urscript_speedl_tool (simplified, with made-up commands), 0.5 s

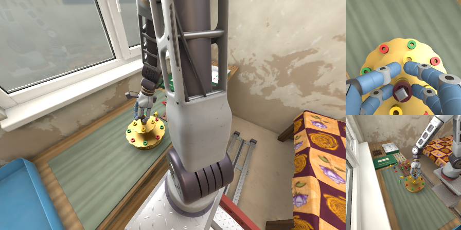R -174 438 420, -38 91 -16, -39 0 92, 2, tips 18 -10 143, 18 8 145, -18 17 146, -18 -20 146. Base. Head -53 45. Camera 623, 0 71 71, 100 0 0

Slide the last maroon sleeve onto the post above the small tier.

speedl(in_tool([0.001, 0.003, -0.007, 0.00, 0.00, 0.00]), a=5)
rq_move(168)
set_thumb([0.000, -0.038, 0.004])
set_index([0.000, 0.040, 0.003])
set_middle([0.000, 0.028, 0.003])
set_ring([0.000, -0.027, 0.005])
set_base([0.000, 0.000, 0.000])
set_head([0.00, 0.00])
